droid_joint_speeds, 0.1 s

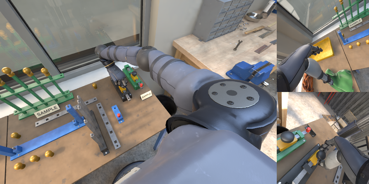R joints 68 23 -85 36 -94 108 8, 547 -311 97, 0 0 -100, -100 -9 0, 25, tips 14 25 124, 24 66 126, 6 66 125, -10 42 56, -22 42 51. L joints -14 56 49 123 69 -96 6, 380 479 345, 0 0 -100, -100 0 0, 96, tips 15 12 123, 21 -106 124, 4 -106 125, -13 -107 122, -28 -104 102. Torso joints 807. Base. Head -42 54. Camera 104 -49 708, 43 -39 -81, -68 -74 0

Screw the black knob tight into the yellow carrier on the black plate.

[-0.12, 0.16, 0.53, -0.35, 0.57, -0.23, 1.39, 0.89, 0.000, 0.000, 0.000, 0.000, 0.000, 0.000, 0.000, 0.000, 0.000, 0.000, 0.000, 0.000, 0.000, 0.000, 0.000, 0.00, 0.01, -0.01, 0.00, 0.00, 0.00, 0.01, 0.00, 0.000, 0.000, 0.000, 0.000, 0.000, 0.000, 0.000, 0.000, 0.000, 0.000, 0.000, 0.000, 0.000, 0.000, 0.000, 0.000, 0.000, 0.000, 0.00, 0.00, 0.00]
